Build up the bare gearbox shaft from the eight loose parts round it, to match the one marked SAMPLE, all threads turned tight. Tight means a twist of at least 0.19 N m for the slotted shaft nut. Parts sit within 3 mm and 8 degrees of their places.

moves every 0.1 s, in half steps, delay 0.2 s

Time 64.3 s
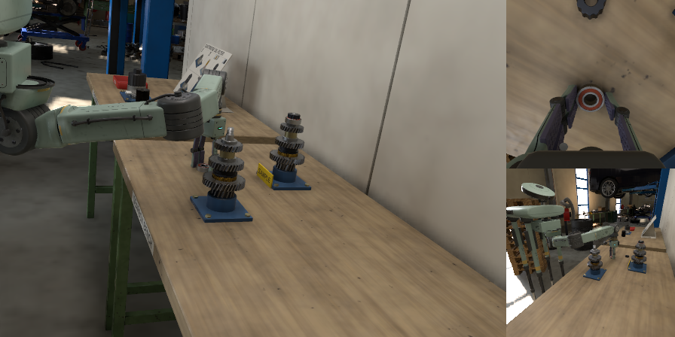C518 R481614617500600500579500438046e470560527

hold
hold
R500484500500504500500
R502464496500506500500
R506436481500512500500
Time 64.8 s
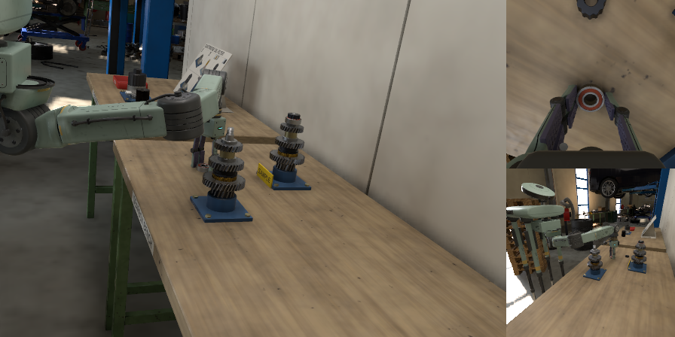C518 R481614617500600500579500438046e470560527

R509418461500516500500
R513414440500520500500
R517422425498520501500
R520428416500520503500e476462433
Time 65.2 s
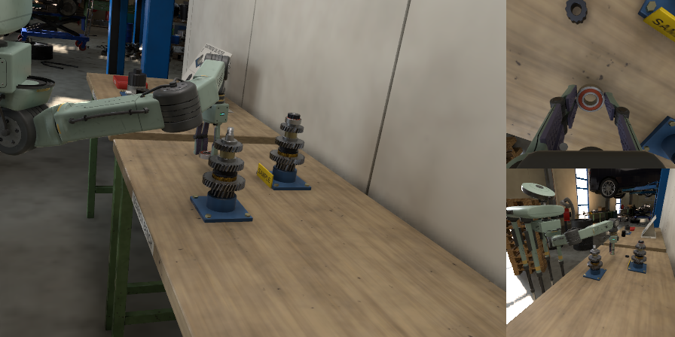C518 R482601611501600501573500431046e469554524

R520428413498520501500
R520428413500518500500
R520428413498518501500
R521430415498520501500
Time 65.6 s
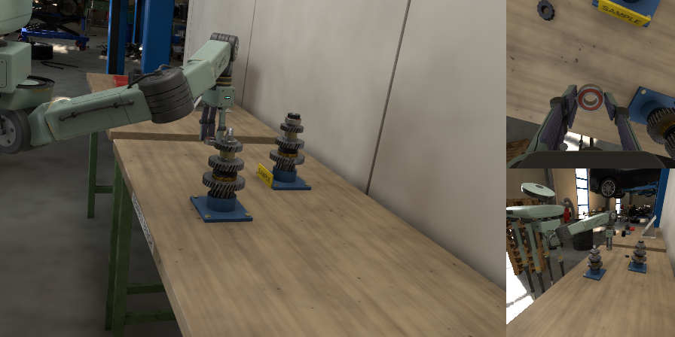C518 R486587597500600501563500423046e464547511

R521428415498520501500
R521428415500520500500
R520428413500520500500
R521434410497520500500
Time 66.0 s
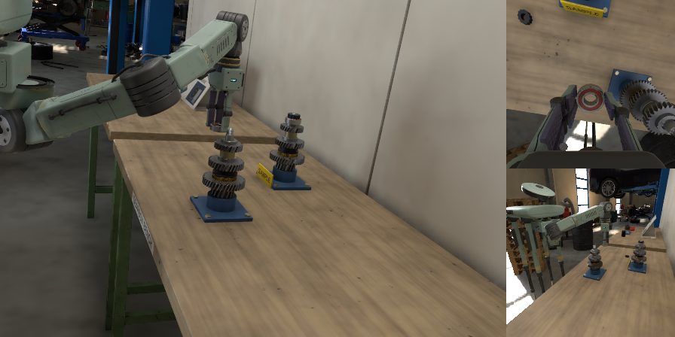C518 R490571577500600500551501414046e458541500

R523442406497520500500e464476462
R525464402498520501500e464486455
R523486403500518500500
R518502424500514500500
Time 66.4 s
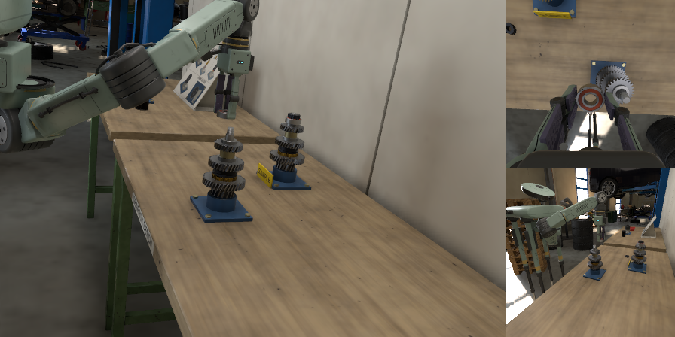C518 R495558558500600500538500408046e451536491

R511508452499508498500
R506504478497504500500
hold
R500500500
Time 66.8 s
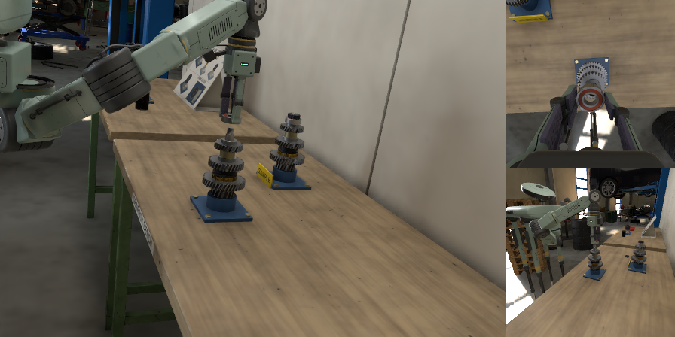C518 R498558544500600500530500405046e446537483

hold
R500502500
R500516500
R500532500
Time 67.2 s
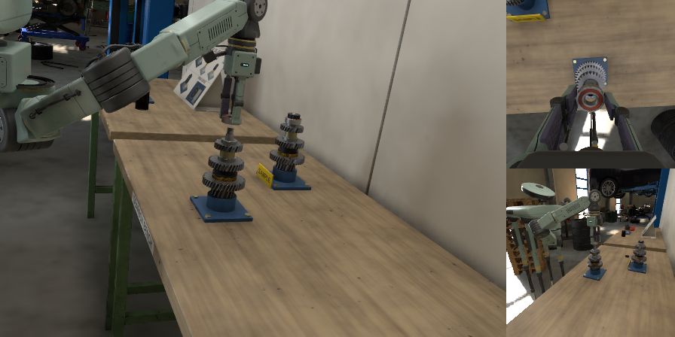C518 R498558544500600500530500404046e445537483

R500538500
R500536500
R500530500
R500524500
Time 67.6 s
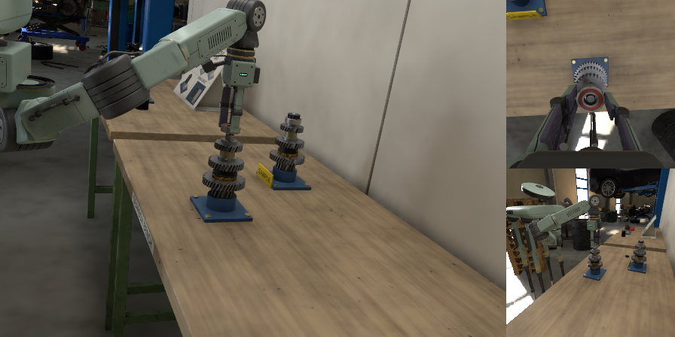C518 R498565544500600500530500404046e446540481

R500514500
hold
hold
hold
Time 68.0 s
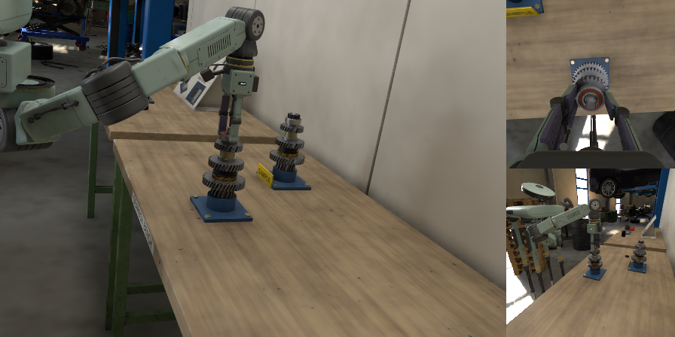C518 R498569544500600500530500404046e446542479

R500502500500502500515
R500500500
hold
R500494500500498500500
R500484500
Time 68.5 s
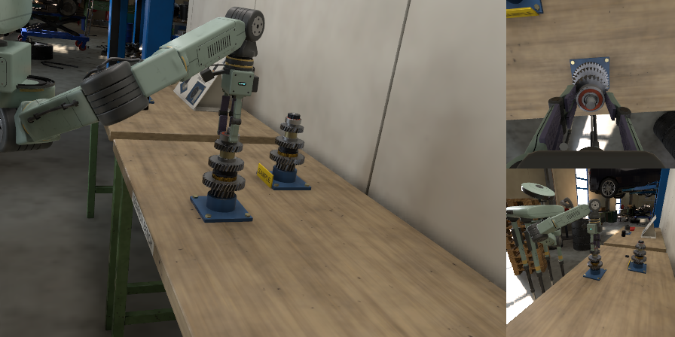C518 R498569544500600500529500404052e446543479

R500468503500496500493
R501442514500492500500
R501426532500490500500
R501454562500488500500
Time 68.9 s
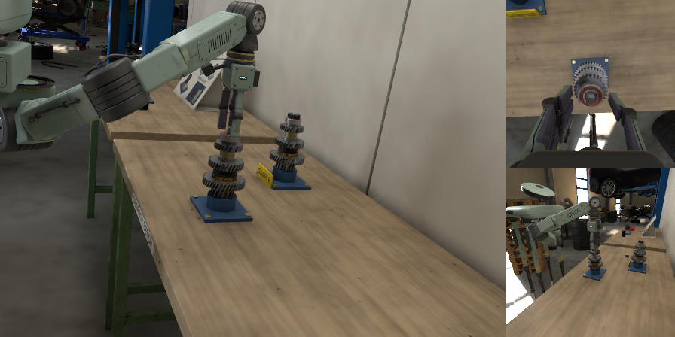C518 R498564544500600500531500405059e446541480

R501500589500488500500e528486559
R503536602500490500500
R505548604500492500500
R502554600500492500500
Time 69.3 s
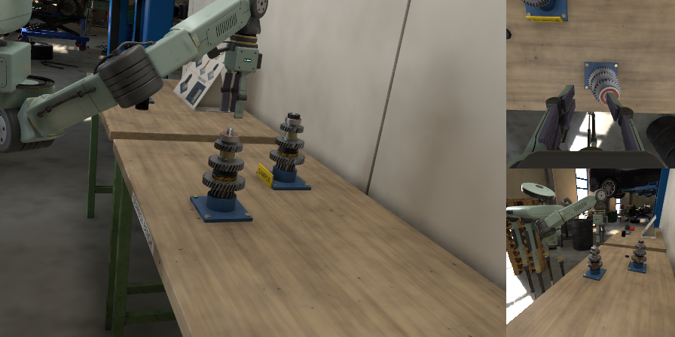C518 R498558558500600500539500408054e450536491

R502556600502492499500
R502556600502492499500
R504556599502492499500
R505556601502490499500
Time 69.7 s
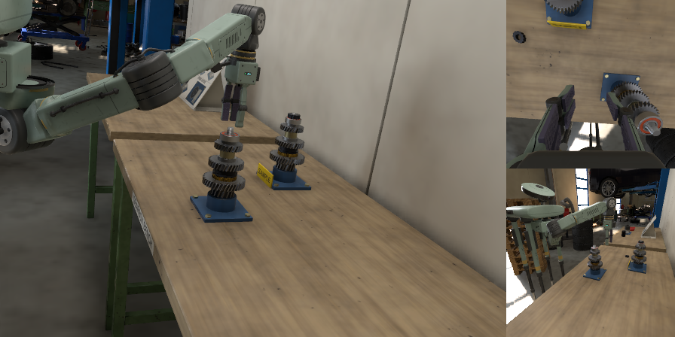C518 R499569579500600500544500410054e458539503

R503556602502490499500
R504556599502492499500
R502556600502492499500
R503556598500492500500
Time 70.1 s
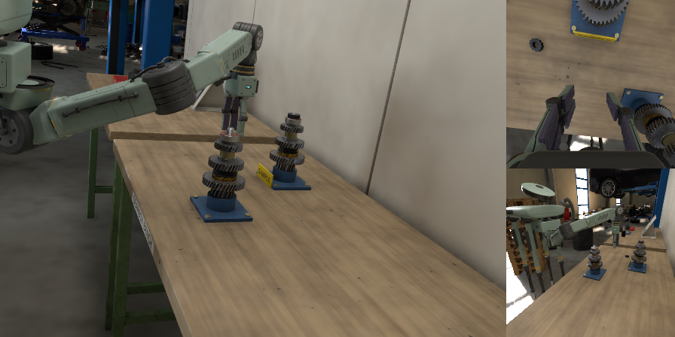C518 R500580599500600500549500413054e464544518

R504556599502492499500
R504554599502492499500
R504554596502492499500
R504554596502490499500
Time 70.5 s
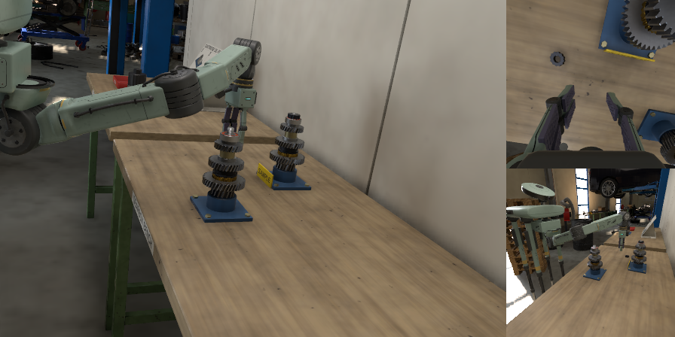C518 R501591620499600500554500416054e467549536

R504552589502492499500
R501538569500494497500
R502524546500496497500
R503512520
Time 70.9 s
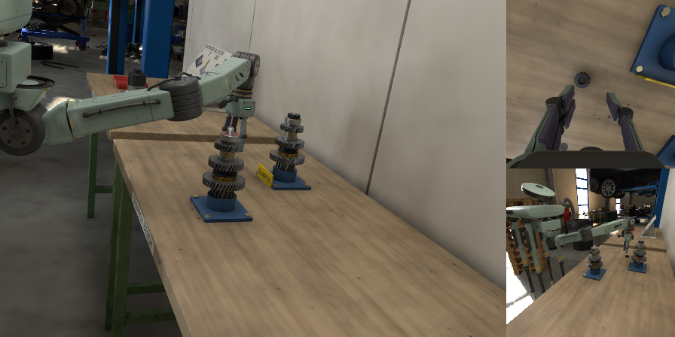C518 R501602639499600500559500419054e466556555

hold
hold
R500498500
R500500500
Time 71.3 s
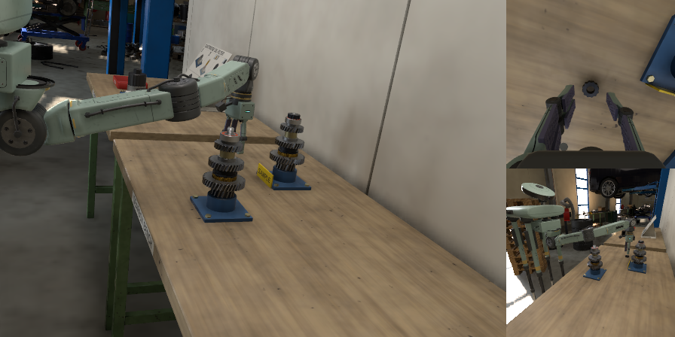C518 R501604643500600499560500420054e465558562

R500512500
R500526500
R500538500
R500540500501500502489
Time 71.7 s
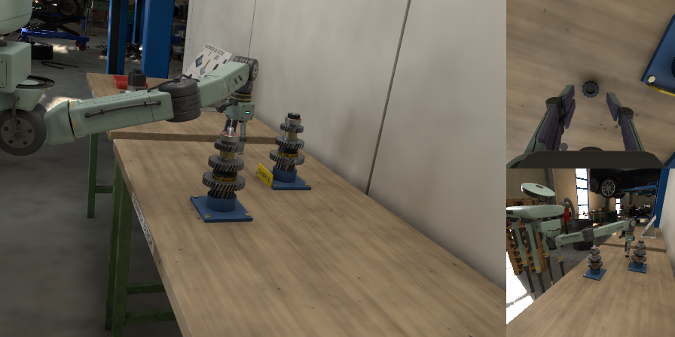C518 R501605643500600500560500420054e465558561

R500536500
R500524500
R500512500
hold
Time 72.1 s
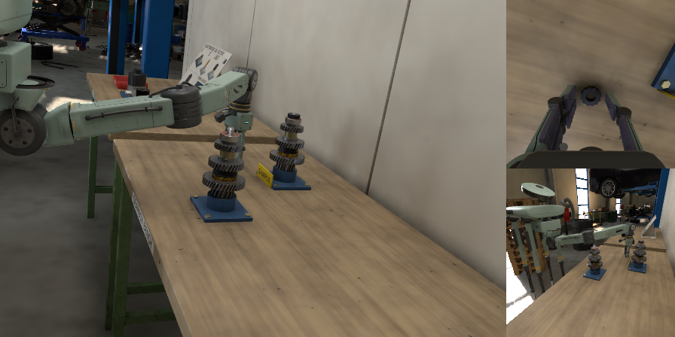C518 R501613643499600500560500420047e466562560

hold
R500500500500500500479
hold
hold
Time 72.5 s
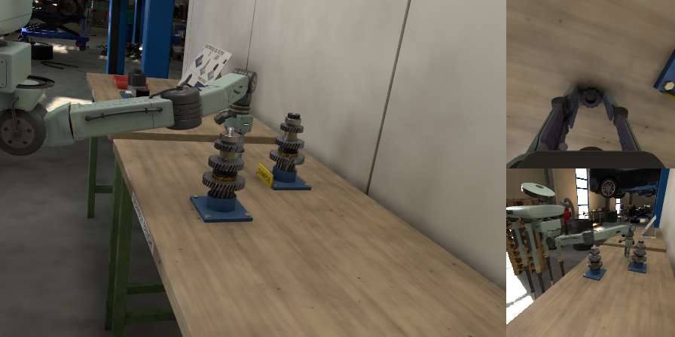C518 R501614643500600500560500420043e466563560

hold
hold
hold
hold
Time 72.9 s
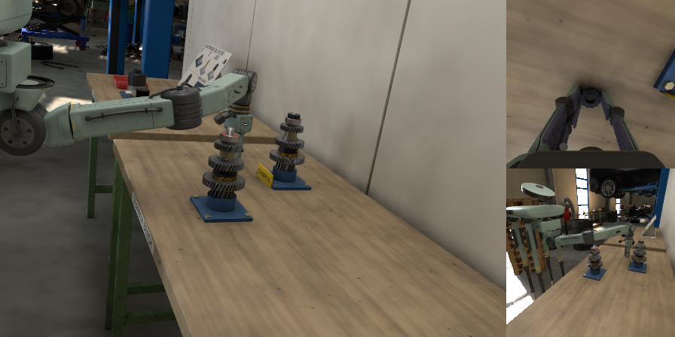C518 R501614643500600500560500420035e466563560

hold
R500484500
R501466494
R499440476500502500500
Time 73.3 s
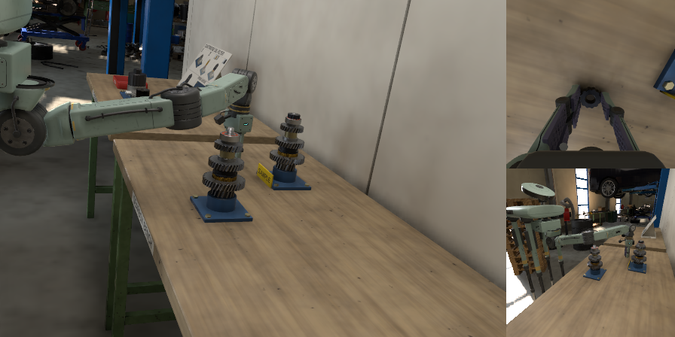C518 R501614643499600500560500420034e466563560

R498424454500504500500
R498426430500504500500
R499438411500504500500
R498448400498504501500
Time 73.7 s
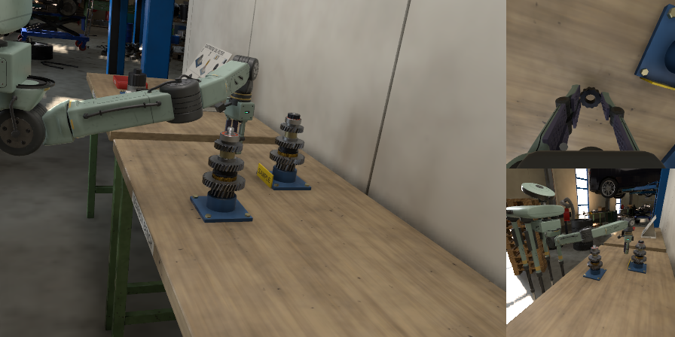C518 R501602637500600500559500419034e466557556

R496450401498504501500
R496448401498504501500e493466410
R497448398498504501500e488466410
R497446398500504503500
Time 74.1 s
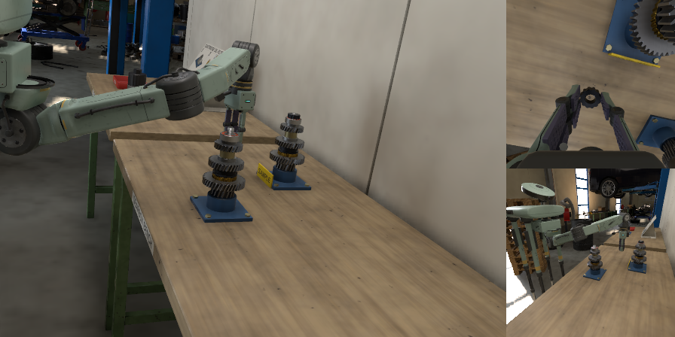C518 R500591617501600500557500418034e468551537

R498450400500504503500
R498448400498504501500
R497448398
R496448401498504501500
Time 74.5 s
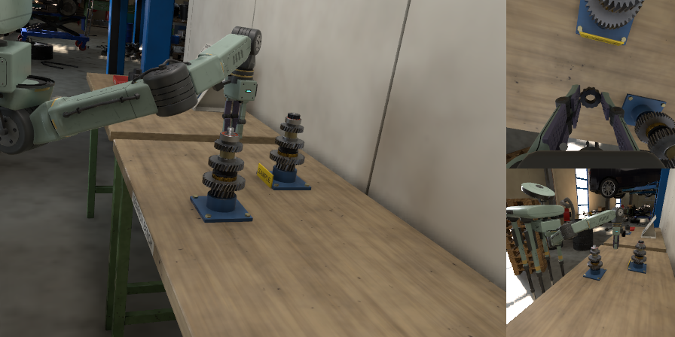C518 R500580596500600501554500416034e465545519

R498448400
R498448400498504501500
R497448398
R497448398500504500500
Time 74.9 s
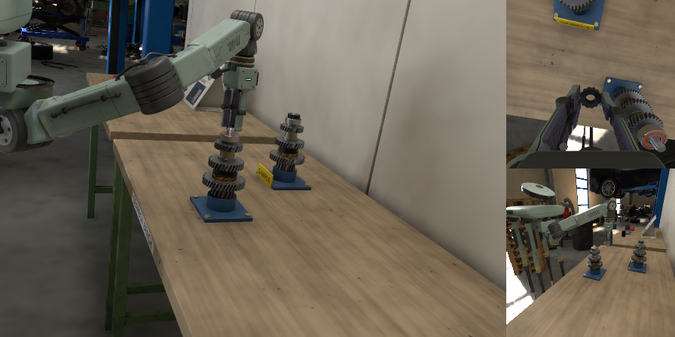C518 R499570576500600500552500415034e459541503

R498450400500504500500
R499454404498504501500e460484453
R498462410498504501500e458482457
R498488437e469492465
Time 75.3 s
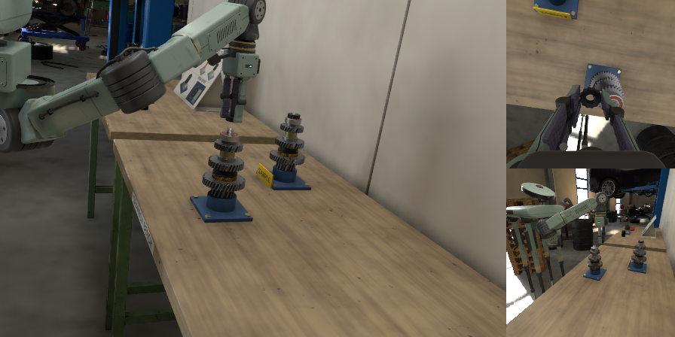C518 R498559555501600501550500413034e451538490

R499512466
R500518490
hold
R498500501500502500500
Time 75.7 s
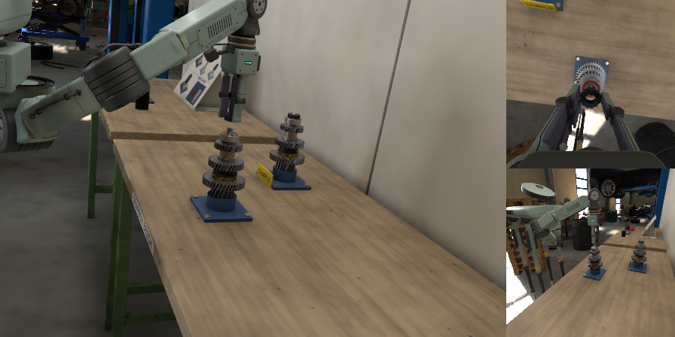C518 R498558544500600500548500412034e445537483

R501500502
hold
R500502500
R499508498
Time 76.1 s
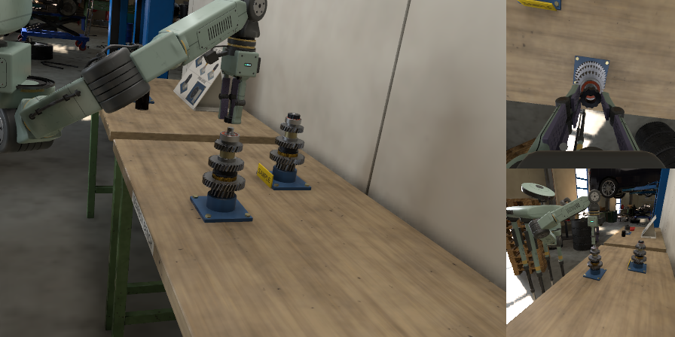C518 R498558544500600500548500412034e445537483

R500516500
R500520500
R500520500
R500516500
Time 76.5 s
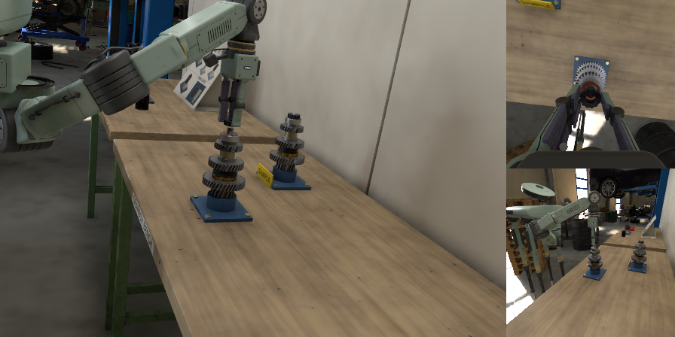C518 R498561544500600500548500412034e445538482

R500512500500506500500
R500506500501546502500
R500502500500592500500
R500502500500616500500e471458501
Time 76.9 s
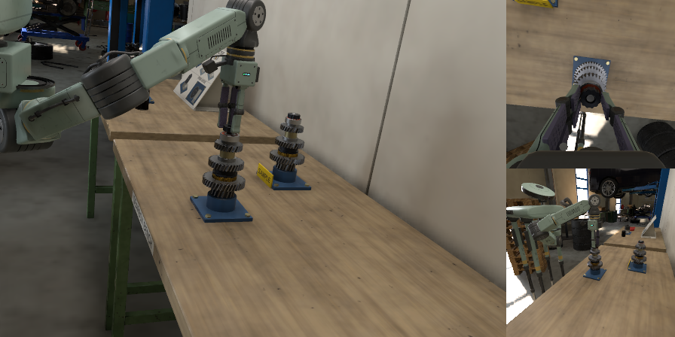C518 R498563544500600500546500411034e445540481

R500502500500618500500e474464502
R500502500500622500500e486480501
R501502502500620500500e499498498
R501502502500622500500e500500500
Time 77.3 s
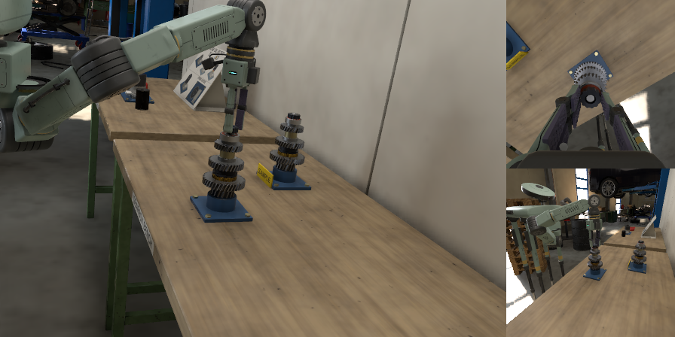C518 R498564544500600500466500406034e441533481

R501502502500620500500e503504500
R501502502500620500500e502504499
R500502500500622500500e500500500
R500502500500620500500e502502499
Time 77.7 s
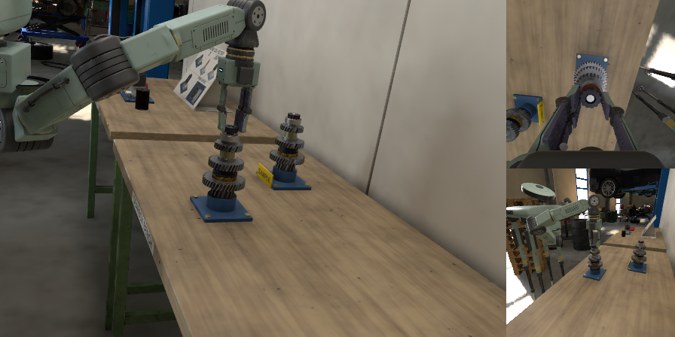C518 R498564544500600500406500465034e440533481

R500502500500622500500e497496500
R500502500500620500500e500500500
R500502500500620500500e503504500
R500502500500620500500e500502500
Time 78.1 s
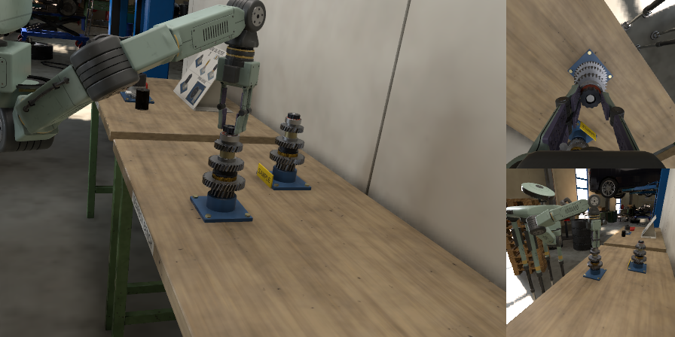C518 R498564544500600500407500537034e440533481

R500502500500622500500e502504499
R500502500501624502500e501498502
R500502500501620502500e500500500
R500502500500620500500e499498498
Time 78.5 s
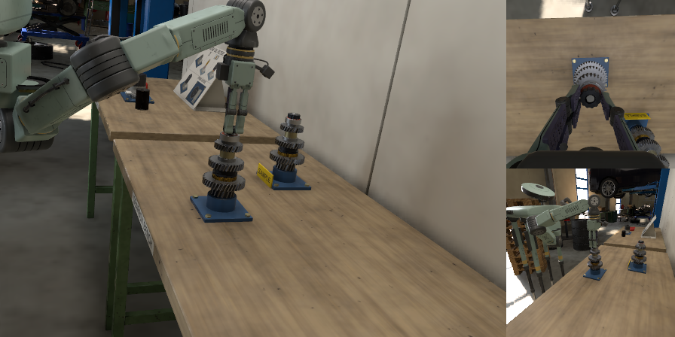C518 R498564544500600500477500597034e440533481

R500502500500622500500e499500498
R500502500500620500500e503506498
R500502500500620500500e500502500
R500502500500620500500e500500500
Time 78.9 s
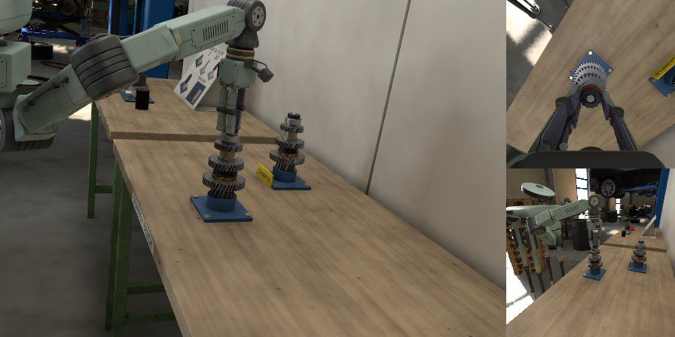C518 R498564544500600500559500581034e440532481

R500502500500620500500e500500500
R500502500500620500500e497496500
R500502500500614500500
R500502500500574500500
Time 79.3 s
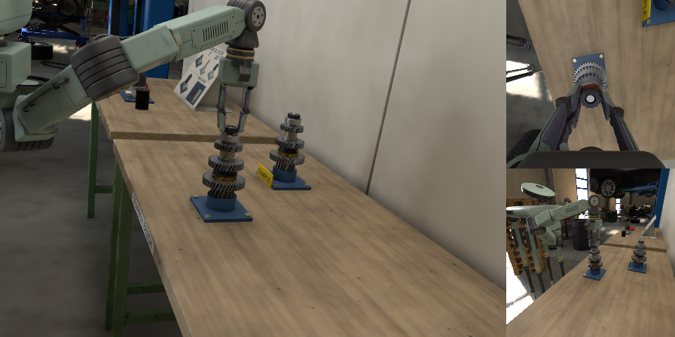C518 R498564544500600500598500520034e440533481

hold
R500500500500506500500
hold
hold
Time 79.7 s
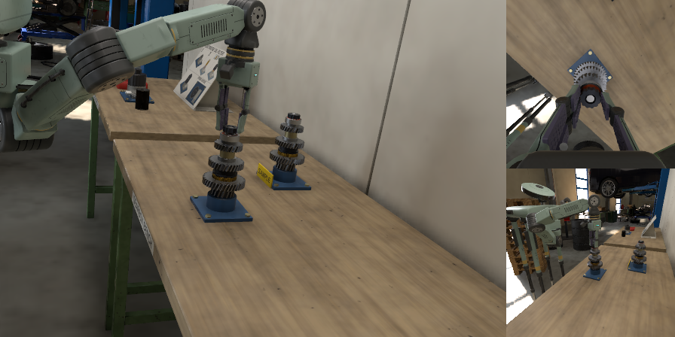C518 R498564544500600500594500466034e438529481

R500502500500498500510
R500502500500488500509
R500500500500452500500
R500498500500412500500e526538495
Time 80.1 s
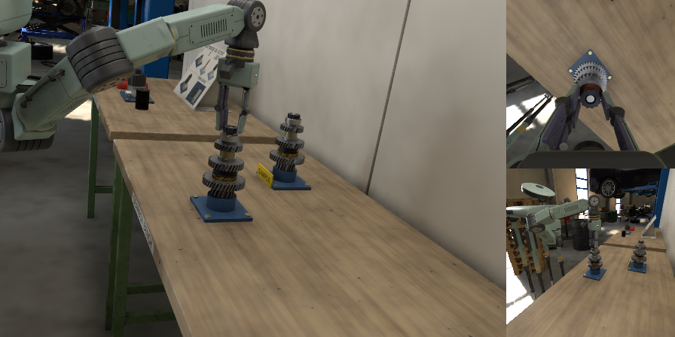C518 R498564544500600500594500467039e438529481

R501500502500388500500
R501502502500384500500
R500500500500384500500
R500500500500384500500
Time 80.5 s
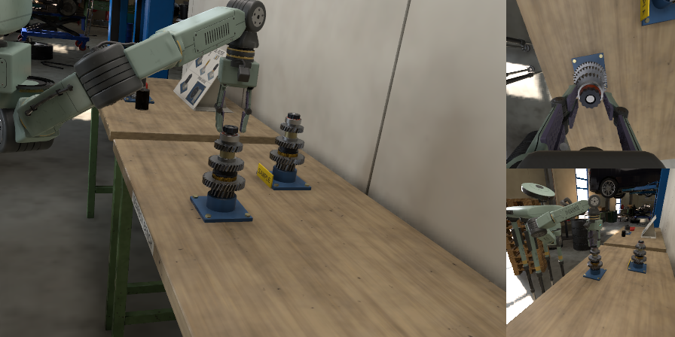C518 R498564544500600500596500528044e442536481

R500500500500380500500e511514502
R500500500500384500500e497496500
R497498500499384498500e497496500
R500500500500382500500e498496501
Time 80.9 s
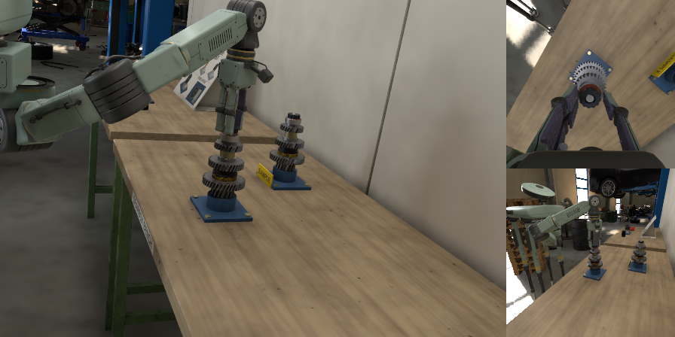C518 R498564544500600501553500585044e446542481

R500502500500382500500e503502500
R500500500500382500500e500500500
R500500500500382500500e503504500
R500500500500380500500e500500500
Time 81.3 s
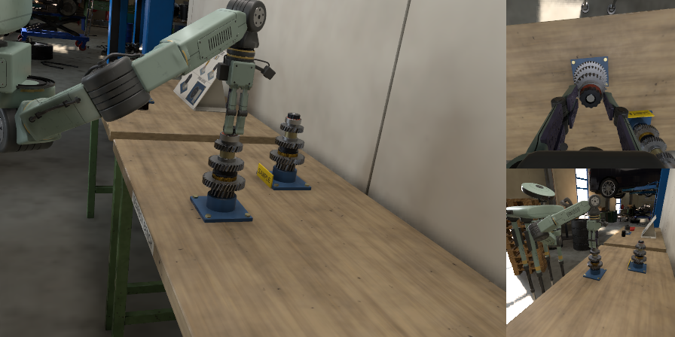C518 R498564544500600500473500596044e446541481

R500500500500382500500e502504499
R500500500500382500500e494494499
R500500500500380500500
R500500500500382500500e497498500
